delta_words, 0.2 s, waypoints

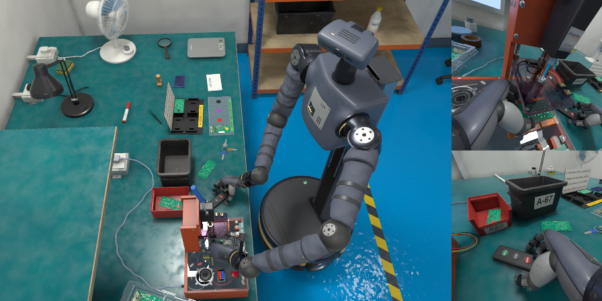R -29 1526 863, -41 82 -40, -70 0 71, 37, tips 15 11 124, 15 82 125, 6 43 74, -10 40 66, -22 39 59. L -27 1421 630, 1 61 79, 100 -5 2, 19, tips 15 -23 124, 15 -69 125, 7 -45 63, -10 -43 56, -22 -42 50. Base. Camera 1542, 0 81 59, 100 0 0

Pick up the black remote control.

R left 1 tipaway 0 close 1t500501500i500500500m500500499r500500500l500500500 L left 4 down 6 away 2 tipnear 2 close 15t501487497i502511497m500501501r500500500l501500500 B500500500
